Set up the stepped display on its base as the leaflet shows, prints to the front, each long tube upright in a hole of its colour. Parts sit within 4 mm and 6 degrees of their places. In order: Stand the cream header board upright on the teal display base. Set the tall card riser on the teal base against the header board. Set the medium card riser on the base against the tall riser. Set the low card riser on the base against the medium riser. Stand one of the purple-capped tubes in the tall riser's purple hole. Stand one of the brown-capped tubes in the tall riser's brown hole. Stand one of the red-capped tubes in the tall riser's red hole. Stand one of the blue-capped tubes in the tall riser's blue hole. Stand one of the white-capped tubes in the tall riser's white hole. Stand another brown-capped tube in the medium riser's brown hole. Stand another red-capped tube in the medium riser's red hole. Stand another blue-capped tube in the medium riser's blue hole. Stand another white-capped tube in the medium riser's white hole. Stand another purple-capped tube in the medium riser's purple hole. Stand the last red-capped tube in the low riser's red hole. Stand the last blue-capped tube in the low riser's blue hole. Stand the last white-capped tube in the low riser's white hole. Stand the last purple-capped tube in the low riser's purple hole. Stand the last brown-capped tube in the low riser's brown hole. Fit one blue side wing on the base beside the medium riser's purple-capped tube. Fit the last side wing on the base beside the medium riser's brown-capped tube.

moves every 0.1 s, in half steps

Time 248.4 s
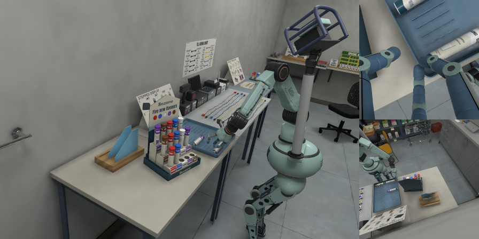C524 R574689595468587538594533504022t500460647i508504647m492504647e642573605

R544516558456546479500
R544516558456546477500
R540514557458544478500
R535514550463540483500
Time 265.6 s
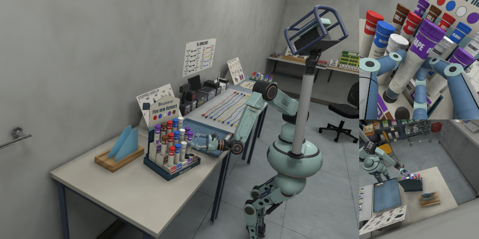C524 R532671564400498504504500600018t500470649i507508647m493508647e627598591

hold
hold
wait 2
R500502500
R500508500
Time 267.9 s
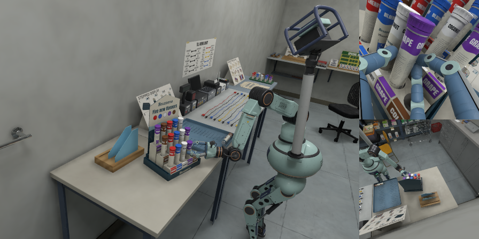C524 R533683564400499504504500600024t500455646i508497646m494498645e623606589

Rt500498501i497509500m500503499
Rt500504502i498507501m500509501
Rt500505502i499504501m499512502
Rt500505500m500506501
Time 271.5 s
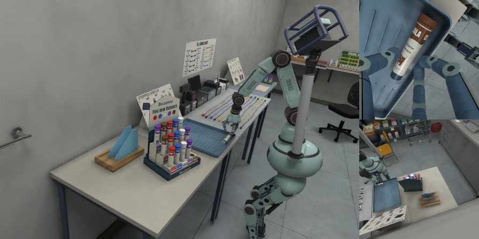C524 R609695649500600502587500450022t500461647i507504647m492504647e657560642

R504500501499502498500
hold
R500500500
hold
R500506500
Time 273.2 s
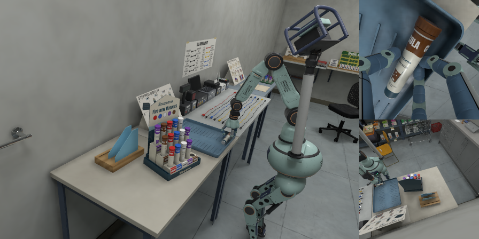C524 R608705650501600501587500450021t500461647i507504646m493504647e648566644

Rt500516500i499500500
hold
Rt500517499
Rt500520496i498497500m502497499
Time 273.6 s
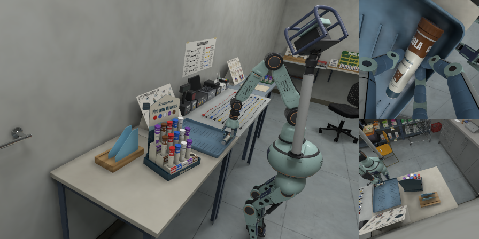C524 R608705650501600502587500450019t500468649i508507647m493507647e648566644

Rt500523493i497494499m501493498
Rt500526490i497490497m501489496
Rt500527488i496485495m501484495
Rt500527488i496482493m503483493
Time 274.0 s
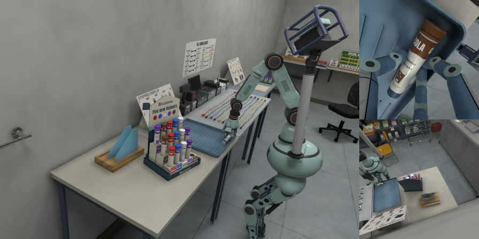C524 R608705650501600502587500451018t500471649i507509648m493509648e648566644

hold
hold
R502490499t500508497i500494498m500494499
R500476498502498500500t500513494i500490497m500490498
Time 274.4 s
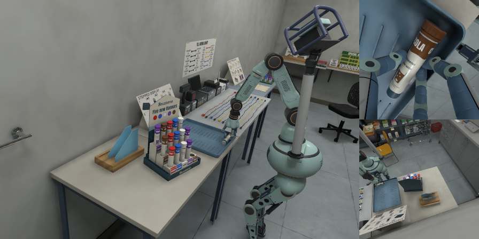C524 R608704650501600501587500450019t500471649i507509648m493509647e649565644

R495454495506496501500t500519492i500486496m501486498
R485438486510490500500t500525489i499484495m503483496
R466442469522478501500t500527488i498484494m504482495
R450454453534470504500i496483493m506482493
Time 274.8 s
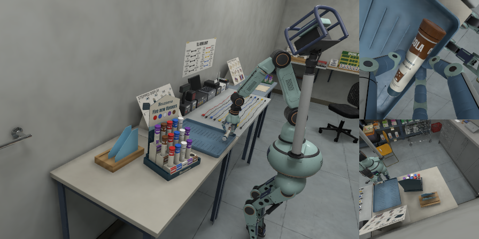C524 R605693647499599511591505459018t500470648i508507647m493508648e656560639

R435460443542464506500
R430462440545458509500
R433464439547458509500
R431462436547456509500
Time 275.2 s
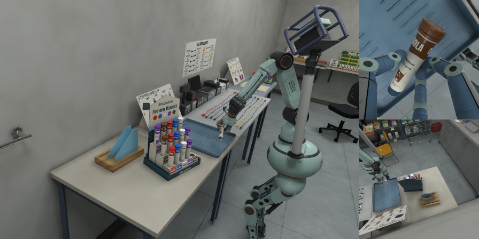C524 R590684634486590541598519492018t500470648i508507647m494507648e653562627

R431464436547456509500
R433468437547458511500
R435474435544456513500
R438478434542454514500
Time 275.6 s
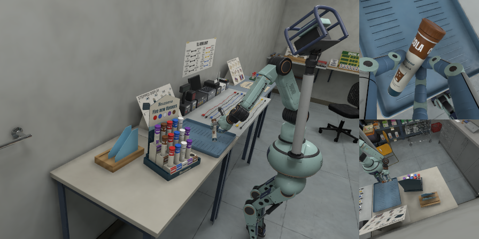C524 R575676620461569561592524531018t500470648i508507647m494507648e647567614

R440482432539454516500
R443486431539454518500
R443492429536452521500
R446498427532450522500
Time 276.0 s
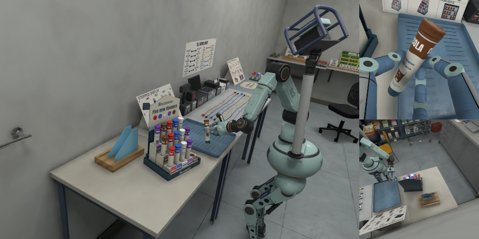C524 R561671604432544559572521567018t500470648i508507647m494507648e642574602

R448502426531448524500
R448504426529448525500
R450508426527446525500
R451508429527448523500
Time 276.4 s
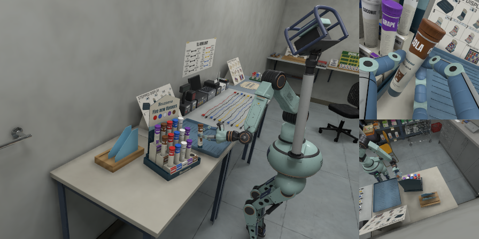C524 R549671586408518534537514592018t500470648i508507647m494507648e636584595

R456508436526452521500
R463508450521460517500
R473506467513472513500
R483504484508484508500
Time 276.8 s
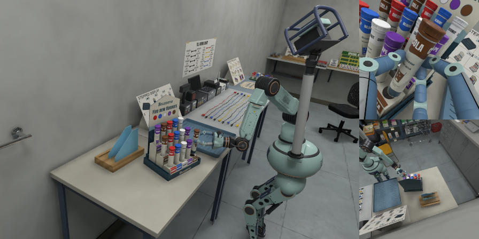C524 R541671572400501507508502600018t500470648i508507647m494507648e629592594

R493502496505492503500
hold
hold
hold
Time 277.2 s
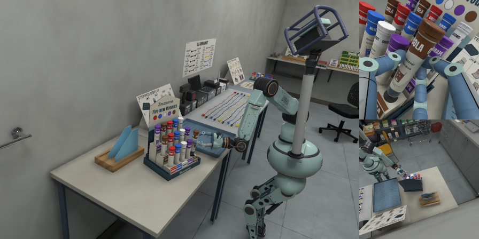C524 R540671571400499504504500600018t500470648i508507647m494507648e628593595

hold
hold
R498500501
hold
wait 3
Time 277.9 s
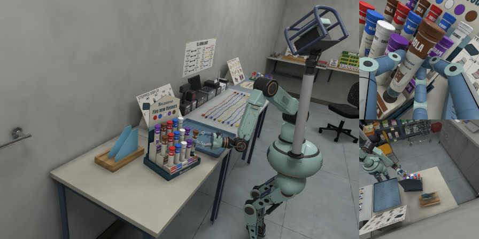C524 R540672572400499504504500600018t500470648i508507647m494507648e628593595

R500502500499500498500
R500506500497500495500
R500510500497500495500
R500514500498500493500
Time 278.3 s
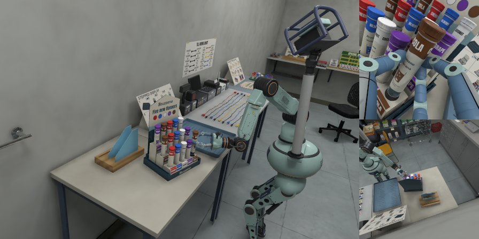C524 R540673572400503504504502600018t500470648i508507647m494507648e628593595

R500518502498502493500
R500524502
R500530500498500500500
R500530500
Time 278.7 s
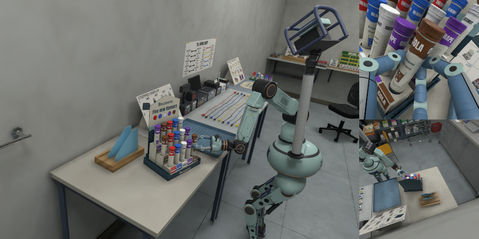C524 R540679572400505504505503600018t500470648i508507647m494507648e627596594

R501528502
R501520502
R501512502
R500506500
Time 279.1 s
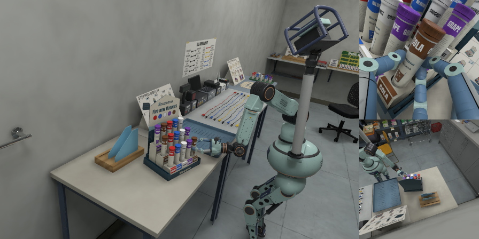C524 R540683572400505504505503600018t500470648i508507647m493507648e625600593

R500502500
hold
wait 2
Rt500491500i499495499m499495498
Rt500484499i498493499m498493497
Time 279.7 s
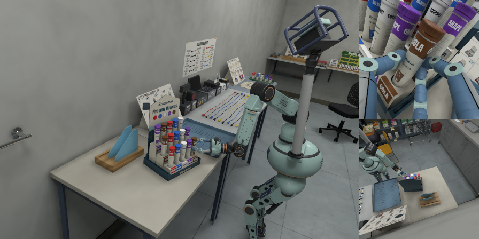C524 R540683572400505504505503600018t500468648i508507647m494507648e625600593

Rt500486498i497491498m496491497
Rt500486497m498493497
Rt500495499i499501500m499497498
Rt500501501i501506501m502501500
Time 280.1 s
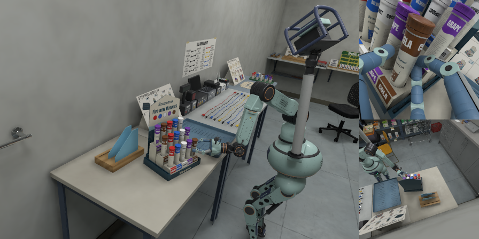C524 R540683572400505505505503600027t500451646i506499646m491500645e625600593

Rt500506502i501509501m503504502
Ri501504500m508506501
Rt500503500m507505501
Rt500503500i500498500m501501501
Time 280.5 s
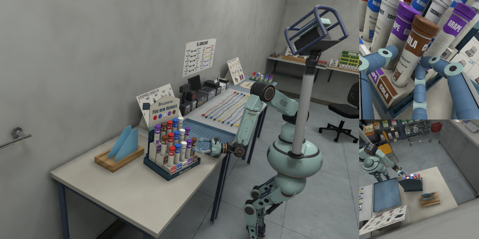C524 R540683572400505504505503600025t500456648i509506647m495506647e625600593

Rt500503499m498499500
Rt500503499i498498499m498498499
hold
Rt500501500
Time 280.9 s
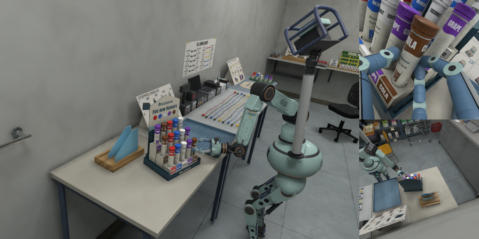C524 R540683572400505504505503600022t500460647i508504647m493505647e625600593

hold
R503500503t500510500i511507500m488506500
R511498507502500500500t500512500
R529492509t500513500
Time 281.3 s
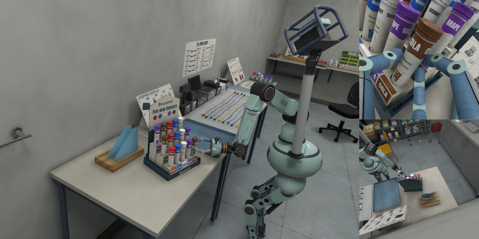C524 R541683573400505504505503600028t500466647i514509647m486508646e625599593

R555486509500502498500t500501499i494496499m506496499
R576484516497508497500t500502498i486491496m514492496
R583486532495516497500t500501498i493496496m506496496
R584490545493522496500t500504501i508504501m492505501
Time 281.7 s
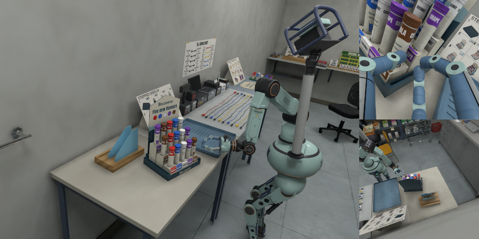C524 R556680577401507510510504599015t500471645i507504644m493504644e630593592

R575492547493522496500t500507501
R559494539493518496500
R539498528494512499500
R521500515498508500500i501501500
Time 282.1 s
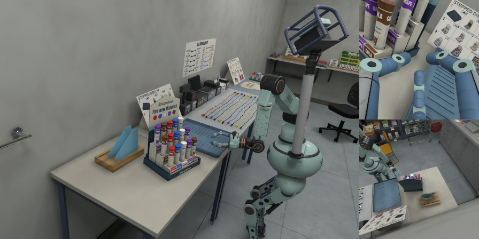C524 R569679586403510521522509597027t500478646i519510647m482511647e635588590

R509500506
hold
hold
R500500500
B500501500
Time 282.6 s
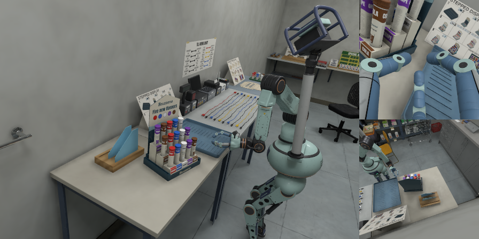C524 R570679587403510523524509597028t500478647i519511647m481511647e635588590

B500502500
B501504500
B501506500
B501508500
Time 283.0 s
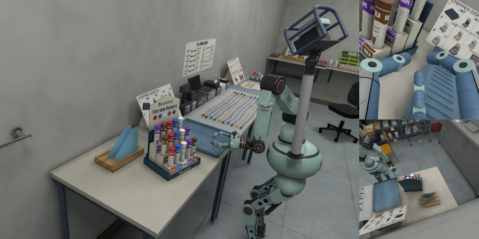C524 R569679586403510523524509597028t500478647i519511647m481511647e634588589

B501510500
B501512500
B501513500
B501515500
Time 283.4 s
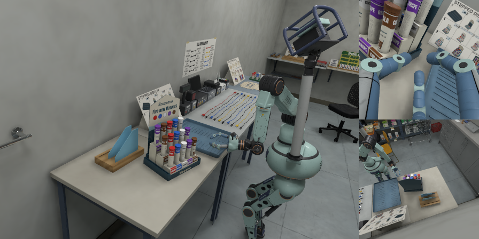C524 R566679581403510523524509597028t500478647i519511647m481511647e631588584

B502516500
B502518500
B502520500
B502521500
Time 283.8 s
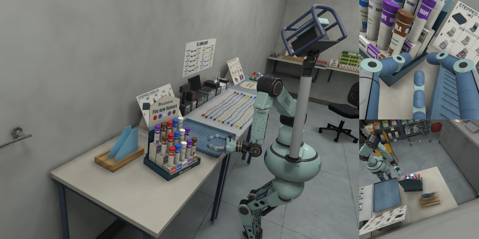C524 R561679574403510523524509597028t500478646i519511647m481511647e627588578

B502522500
B503524500
B503526500
B503527500
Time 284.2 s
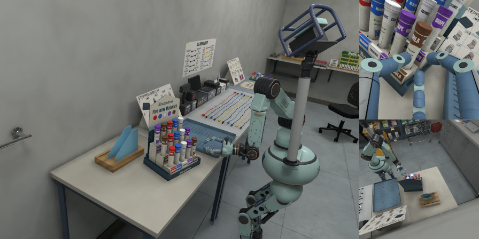C524 R554679566403511523524509597028t500478646i519511647m481511647e621588569

B503529500
B503530500
B503531500
B503532500
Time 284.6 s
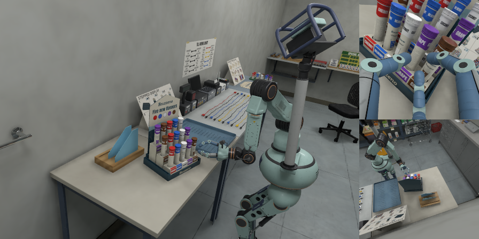C524 R547679555403510523524509597028t500478647i519511647m481511647e613588559

B503533500
B504534499
B504535499
B504536500
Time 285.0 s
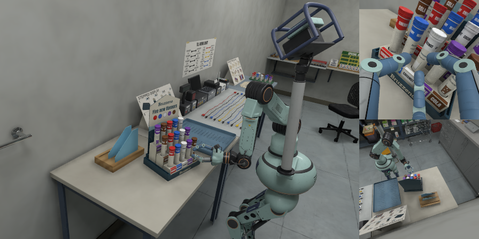C524 R538679543403511523524509597028t500478646i519511647m481511647e604588547

B504538500
B504538500
B504538500
B504538500
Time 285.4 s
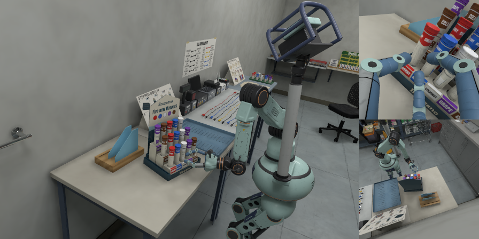C524 R528679529403510523524509597028t500478646i519511647m481511647e594588533

B504539500
B504539500
B504539500
B504540500
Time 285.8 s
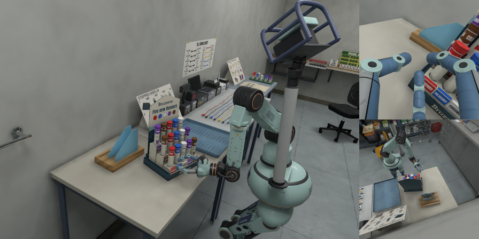C524 R518679514403510523524509597028t500478646i519511647m481511647e584588519

B504540500
B504541500
B504541500
B504541500
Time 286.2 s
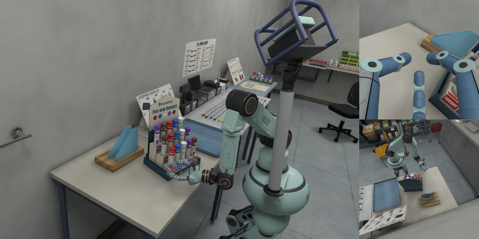C524 R507679500403510523524509597028t500478646i519511647m481511647e574588504

B505541500
B505539500
B504539500
B504540500
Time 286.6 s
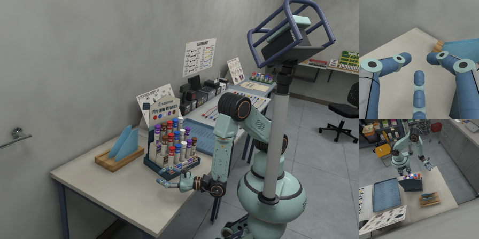C524 R497679486403510523524509597028t500478646i519511647m481511647e563588490

B504539499
B504538499
B504537500
B504536500
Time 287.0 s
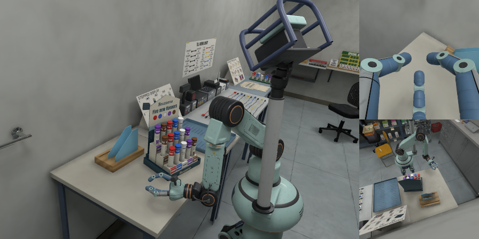C524 R487679472403510523524509597028t500478646i519511647m481511647e553588476

B503536500
B503536500
B504534500
B504534500
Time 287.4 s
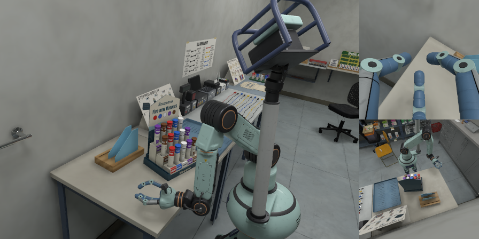C524 R478679459403510523524509597028t500478646i519511647m481511647e544588463

B503532500
B503531500
B503529500
B503529500
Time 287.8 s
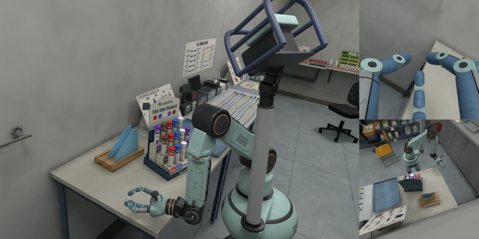C524 R470679448403510523524509597028t500478646i519511647m481511647e536588452

B503527500
B503526500
B503525500
B502523500
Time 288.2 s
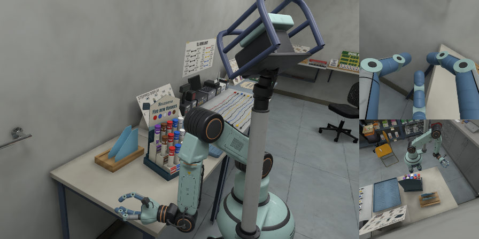C524 R463679439403510523524509597028t500478646i519511647m481511647e529588442

B502521500
B502520500
B502519500
B502517500
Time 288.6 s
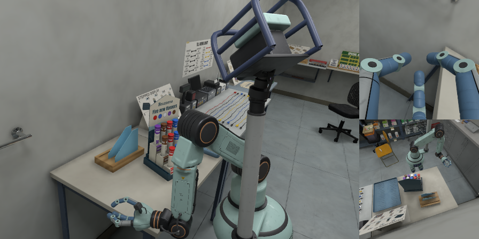C524 R458679432403510523524509597028t500478646i519511647m481511647e524588435

B502515500
B501514500
B501512500
B501510500
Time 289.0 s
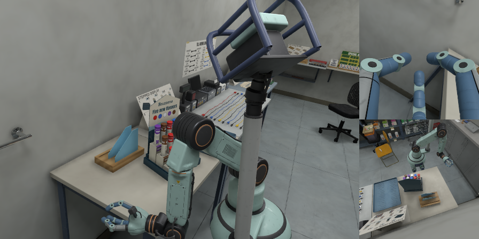C524 R455679427403510523524509597028t500478646i519511647m481511647e520588430

B501508500
B501506500
B501505500
hold
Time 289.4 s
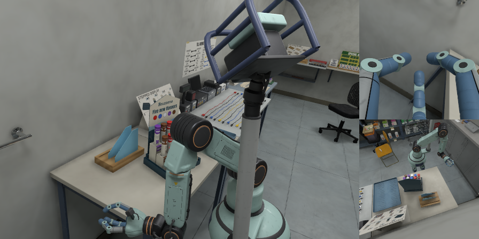C524 R453679425403510523524509597028t500478646i519511647m481511647e519588428

hold
hold
R499500514498506500500
R495500530495514497500
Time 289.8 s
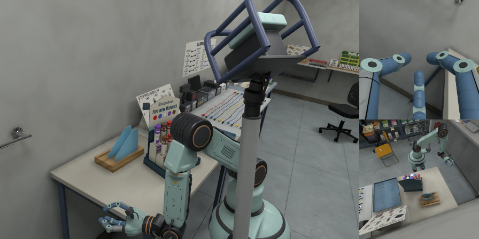C524 R453679427404511526527510596028t500478646i519511647m481511647e518588428

R489500553489526493500
R486502577483536492500
R482502592482542489500
R481502596482544489500
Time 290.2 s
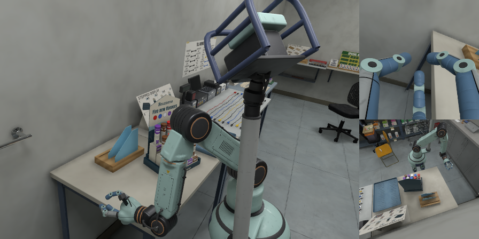C524 R449680445415522549553518583028t500478646i519511647m481511647e518584434

R480500598480546489500
R480500598480546489500
R480500598482546489500
R480500598482546489500
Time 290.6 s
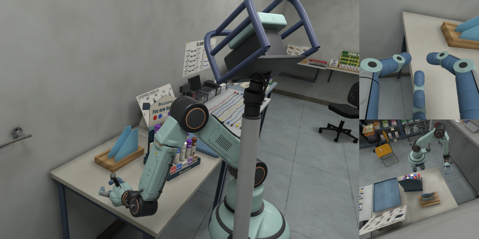C524 R445680468439537570579523557028t500478646i519511647m481511647e516581445

R480500600480546489500
R480502600480546489500
R480502598480546489500
R480500598480544489500
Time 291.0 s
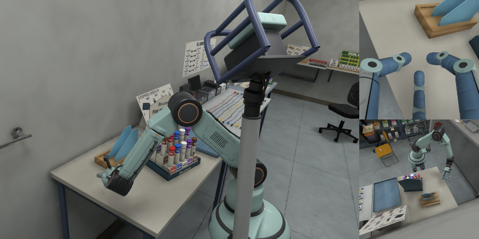C524 R441681490470552580595521522028t500478646i519511647m481511647e513581456

R480500602482544489500
R479502604482546489500
R478502600482544489500
R480500602482544489500
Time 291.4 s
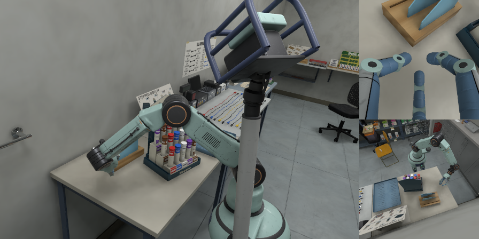C524 R437682513502565576598513486028t500478646i519511647m481511647e506588468

R479502604482546489500
R479502596482542489500
R488502559489524493500
R496500518498506500500
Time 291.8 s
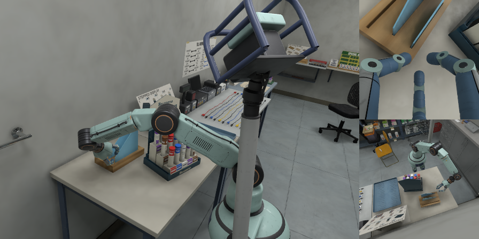C524 R434683529524572565592504462028t500478646i519511647m481511647e498603480

hold
hold
hold
hold
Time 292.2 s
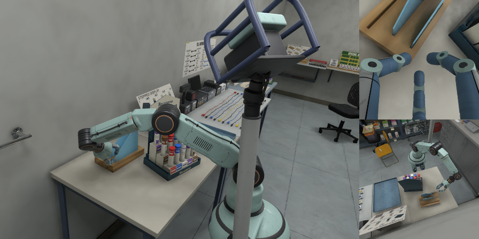C524 R434682528524571566592505462028t500478646i519511647m481511647e498603480

R498500518496510499500
R495500538493518496500
R495504548491522494500
R496504542493520494500
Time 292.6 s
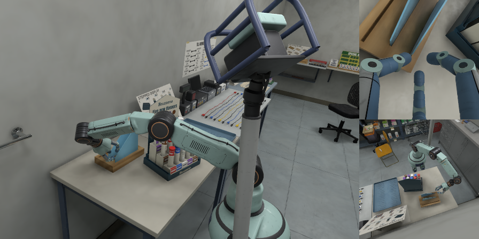C524 R433683536534574558587499450028t500478646i519511647m481511647e495613484

R498502524497512497500
R500500508498504500500
hold
hold
